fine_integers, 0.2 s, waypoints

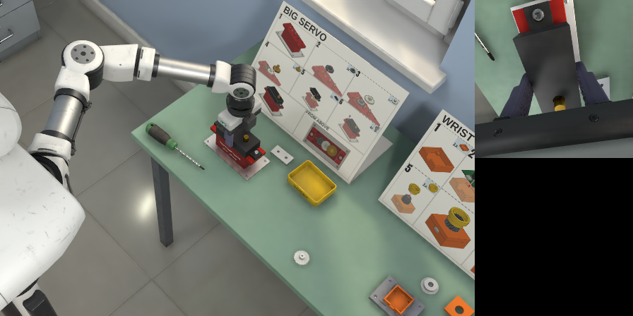R 792 -52 82, 1 0 -100, 100 -7 1, 54. Camera 7 -647 1494, 43 33 -84, 66 -75 5
79199,-5214,8227,22920,21339,125,5375

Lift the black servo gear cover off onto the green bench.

79203,-5217,8224,22903,21341,111,4352
